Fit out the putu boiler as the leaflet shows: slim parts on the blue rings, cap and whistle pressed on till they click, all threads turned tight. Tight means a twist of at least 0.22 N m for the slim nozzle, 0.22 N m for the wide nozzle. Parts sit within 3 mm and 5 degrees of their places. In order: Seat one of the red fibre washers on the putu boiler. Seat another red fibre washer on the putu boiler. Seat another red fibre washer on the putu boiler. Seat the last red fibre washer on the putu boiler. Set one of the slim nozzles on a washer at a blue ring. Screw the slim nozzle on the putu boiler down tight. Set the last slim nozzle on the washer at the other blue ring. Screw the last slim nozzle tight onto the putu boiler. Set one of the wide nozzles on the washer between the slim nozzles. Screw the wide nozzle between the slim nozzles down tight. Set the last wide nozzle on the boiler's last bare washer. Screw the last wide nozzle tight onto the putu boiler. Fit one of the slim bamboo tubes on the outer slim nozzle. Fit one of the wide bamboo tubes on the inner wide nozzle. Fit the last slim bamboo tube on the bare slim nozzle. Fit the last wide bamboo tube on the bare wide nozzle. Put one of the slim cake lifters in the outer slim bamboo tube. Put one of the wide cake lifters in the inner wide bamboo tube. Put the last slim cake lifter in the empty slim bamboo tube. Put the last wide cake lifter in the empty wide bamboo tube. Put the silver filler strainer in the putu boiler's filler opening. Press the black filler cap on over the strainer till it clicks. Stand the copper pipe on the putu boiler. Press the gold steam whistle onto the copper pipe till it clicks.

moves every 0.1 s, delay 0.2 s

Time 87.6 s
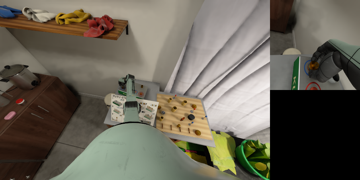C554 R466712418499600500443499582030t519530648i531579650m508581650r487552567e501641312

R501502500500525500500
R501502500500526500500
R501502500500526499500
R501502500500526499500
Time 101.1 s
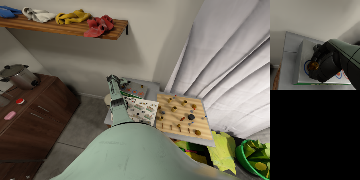C553 R466712419500600500569500572031t519530649i530580649m508581650r486552567e481633316

hold
R501501499500499500500t502509498i500496499m500495499
Rt500502500i500499500m500499500
R501501500500498500500t500499500i500501500m500501500
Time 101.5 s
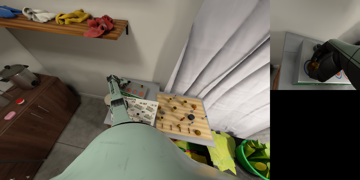C553 R466712419500600501569499573031t519531649i530580649m508581650r486552567e482634315

R501501500500496500500
R502501499500493500500t500499500i500501500m500501500
R502501499500488500500i500502500m500501500
R502501499500481501500t500496500i500504500m500504500
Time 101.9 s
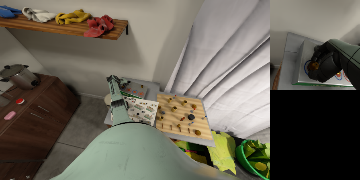C554 R466712419500600501564499577034t519528649i531581649m508583650r486552567e483636313

R502501499500475501500t500495499i500505500m500505499r500498505
R503501499500472500500t500495499i500504500r501496508
R502501499500472500500t500498500i500503500m500502500r501497509
R502501499500473501500r500499507
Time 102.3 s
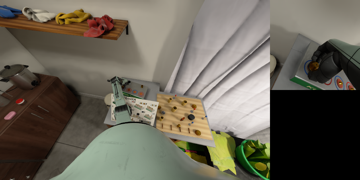C553 R466712419501600500533499594044t519524648i531586650m508587649r486550571e489643307

R502501500500474501500t501501500r500500505
R502501500500474501500
R502501500500474501500
R502501500499475501500r500500501
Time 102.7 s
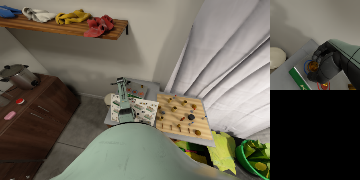C554 R466712419500600501493499600045t519524648i531588650m508588650r487549579e495646305

R502501500499475501500
R502502500500474501500
R502502500500474501500
R502501500499474501500
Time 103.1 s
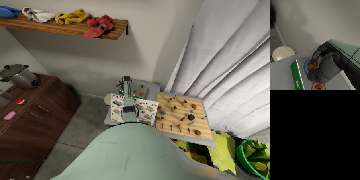C554 R466712419500600501455500589045t520524648i531588650m508588650r487549580e500643309

R501500500499475501500
R501500500500483500500
hold
R501501500499499501500
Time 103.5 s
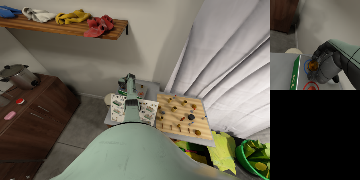C554 R466712418500600500429500570045t520524648i531588649m508588650r487549580e502636317

hold
R502501501
Rm500499500
R501502501500501500500t500504500i500497500m500496500
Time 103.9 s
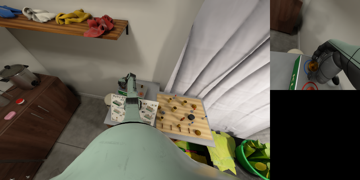C553 R466711418499600500427500568045t520524648i531588649m508588650r487549580e503634319

R501502500m500495500
R501501500500501500500i500496500m500495500
R501501500500502500500t500503500i500497500m500495500
R501502500500502500500t500503500i500497500m500495500
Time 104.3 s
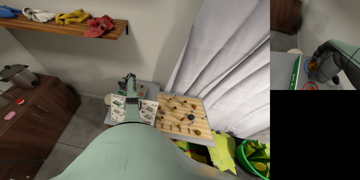C553 R467712419500600500428500569037t520528648i531585649m508584650r487549580e503635318

R502502500500502500500i500497501m501500500
R502501500500505500500t500498500i500496500
R502501500500508500500t500503500i500499500m500497499
R501502500500514500500t500508499i499497499m499492498r500500497
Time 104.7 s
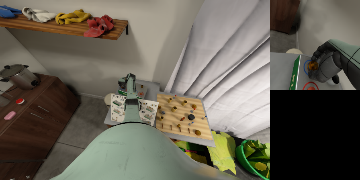C554 R466711419500600500430500571035t520529648i531583650m508583650r487549580e502636317

R501502500500522500500t501514497i499495498m499491497r500500496
R501502500500525500500t501514497i499494498m499491497
R501501500500526500500t501515496i499493498m500490497r500500497
R501501500500526500500t501514497r500500497
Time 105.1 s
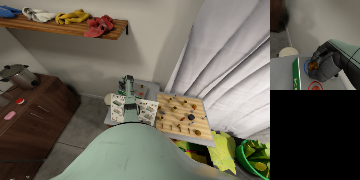C554 R466712419499600500456500590032t520531648i531582649m508582650r487549576e500643310

R501501500500525500500r500500497
R501501500500525499500r500500497
R501501500500526499500r500501497
R501501500500526500500
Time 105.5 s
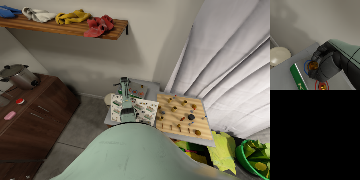C554 R466712419499600500489500599032t520531648i531581649m508581650r487549573e496646306

R501501500500526500500t500514497r500501497
R501501500500527500500
R501501500500527500500
R500501500499525499500i499494499r500501498
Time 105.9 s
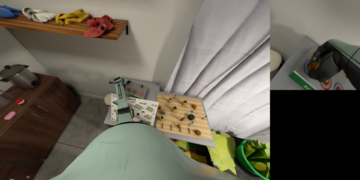C553 R466712419499600501529500596032t520530648i531581649m508581650r487550570e491645306

R501501500499524499500
R501501500500523500500
R501501499500514500500
hold
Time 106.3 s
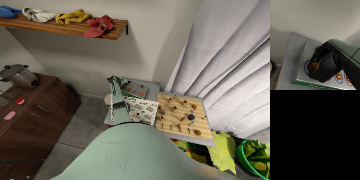C553 R466712419500600501566500575031t519530649i531580650m508581650r487551567e483635314

hold
Rt502512497i500496499m500493498r500501500
R501501499499499500500t501504499i500499499m500498499r500501500
R501501499500498500500t500499500i500501500m500501500r500499500
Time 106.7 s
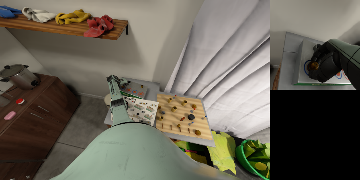C553 R466712419500600501569499572032t518530648i531580650m508581650r487551567e482634315

R501501499500497500500r500499500
R501501499500493500500t500499500i500501500m500501500
R502501499500488501500t500499500i500501500
R502501499500481501500t500497500i500503500m500503500
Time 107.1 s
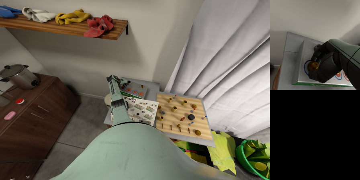C554 R466712419501600501564499577035t518528649i531582650m508583650r487551567e483636313

R502501499500474500500t500495500i500505500m500506500r500499503
R502501499500472500500r500499506
R502501500500472501500t501498500i500503500m500503499r500499506
R502501500500473501500r500499507
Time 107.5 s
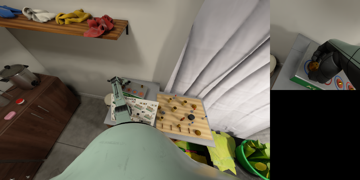C553 R466712419501600500533500594044t518524649i531586649m508588650r487550570e489643307

R502501500500474501500r500499506
R502501500500474501500r500499505
R502501500500474501500r500500503
R502501500500475501500
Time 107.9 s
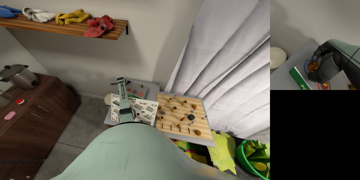C554 R466712419500600500497500600045t519524648i531587649m508588649r487548577e494646305

R503501500500475501500
R502501500499475500500
R502501500499474500500
R502501501500474501500
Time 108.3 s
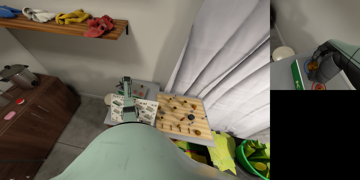C554 R466712419501600500455500589045t519524648i531587649m508588649r487549579e499643309

R501501501500475501500
R502500500499483501500
hold
hold
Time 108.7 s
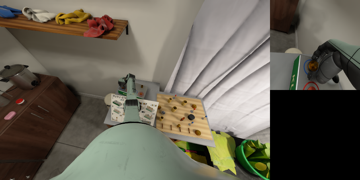C554 R466712419500600500427500569045t519524648i531587649m508588649r487549579e502635318

R501501500500500500500
hold
Rt500501500
Rt500504500i500497500m500496500
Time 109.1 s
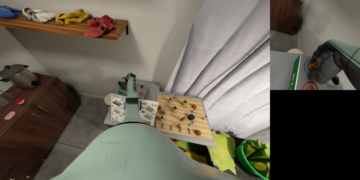C553 R467712419500600500427500568045t519524648i531587649m508588649r487549579e503635319

R501502500500501500500t500505500i500496500
R501502500500502500500m500496500
Rt500504500i500496500m500496500
R501501501500502500500t500503500i500501500m500496500
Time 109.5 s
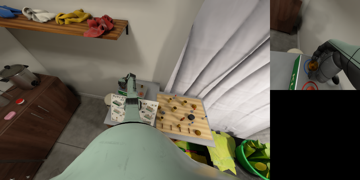C554 R466712418500600500427500569038t519528648i531584650m508585649r487549579e503635318

R502501501500503500500t500504500m500496500
R502501500499505500500i500499500m500499500
R501501500499508501500t501508498i499495499m500498499r500500497
R500502500500514501500t500505499i499496500
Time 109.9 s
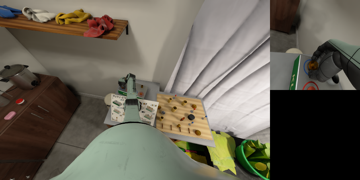C554 R467712419500600500431500573034t519530649i531585650m508583650r487549579e502636317

R500502500500521500500t501506499r500500496
R500501500501525499500t502507498m500498499r500500497
R500501500501526500500t503509498i500496499m500497499r500500497
R500501501500526500500t503510498i500495499m500496499r500500497
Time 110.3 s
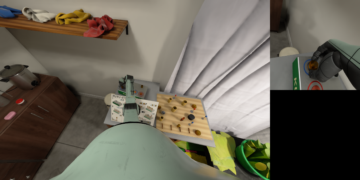C553 R467712419500600500455500590032t518531648i530583650m508582649r487549575e500643310

R500501501500526500500t503512498i500494499m500495499r500501497
R500501501500526499500t503513497r500501497
R500501501500525499500t503515497i499493499m499494499r500501497
R499501501500526500500r500501497
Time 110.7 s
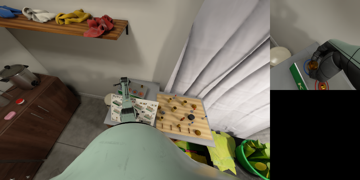C553 R467712419499600500494500600031t518531648i531582650m508580649r487549572e495646305

R499501501500527500500t504516496r500501497
R500501501500527499500i499493498r500501498
R500501501500527499500
R500501501500525499500
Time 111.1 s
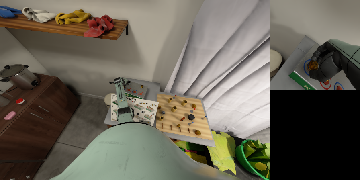C553 R466712419499600500534500594030t518531648i531581650m507579649r487551568e489643307

R500501501500524499500
R500501501500523500500
R500501501500514500500
hold
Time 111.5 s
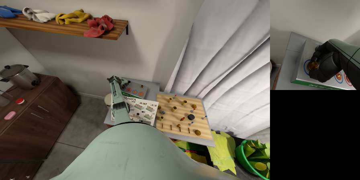C553 R466712419499600501566500575030t517531648i531581650m507579649r487551568e483636314

Rt506515497r500501499
hold
Rt505512498i499495499m500496499
Rt502505499i500498499m500499499r500500501
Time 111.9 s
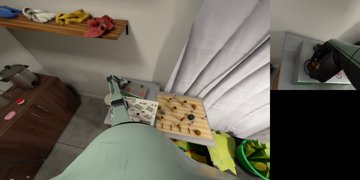C553 R466712419500600501569500572030t517531648i531581650m507579649r487552567e482634315

R501501501500499500500t499500500i500501500m500501500r500499501
R501501501500498500500
R501501501500497500500t500499500i500501500m500501500
R501501500500493500500i500501500m500501500
R501501499500489500500t501498500i500503500m500503500
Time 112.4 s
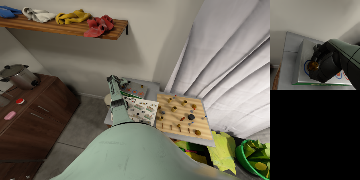C553 R466712419500600501567499574033t516529649i531582650m507581649r487551568e482635315

R502501499500482500500t502496500i500505500m500507500r500499503
R502501499500475501500t503495500m501507500r500499506
R502501499499472501500t502497500r500499506
R502500500500472500500m501501500r500499507
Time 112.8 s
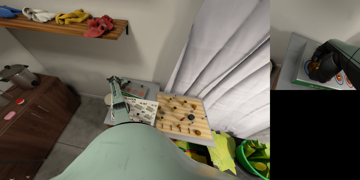C554 R466712419500600501549499587041t517526649i531586650m507586649r487550569e487642308

R502501500500473500500r500499506
R502502499500474501500
R502501500500474501500
R502501500500474501500r500500501
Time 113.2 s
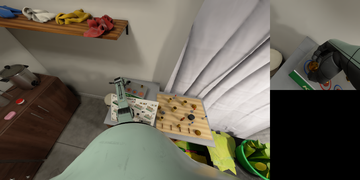C554 R466712419501600500509500600045t519524649i531587650m508589650r487549578e493646305

R502501500500474501500
R503501500499475501500
R502501500499475501500
R501501500500474501500
